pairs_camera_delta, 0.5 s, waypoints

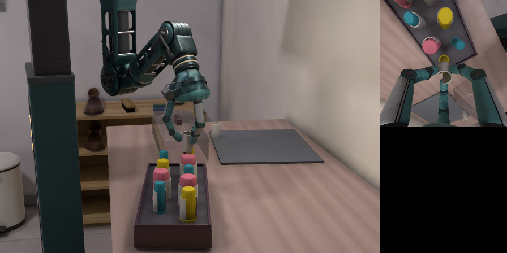R -3 22 1169, -1 96 28, -48 -25 84, 28, tips 0 -21 152, 20 11 152, -20 12 152. Base. Camera 1279, 1 -96 -29

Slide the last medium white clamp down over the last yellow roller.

position x=-1 y=+48 z=+15 grip=-15 thumb thumb_x=+0 thumb_y=+11 thumb_z=-5 index index_x=-14 index_y=-8 index_z=-6 middle middle_x=+14 middle_y=-9 middle_z=-6 | base forward=+0 left=+0 turn_left=+0.0
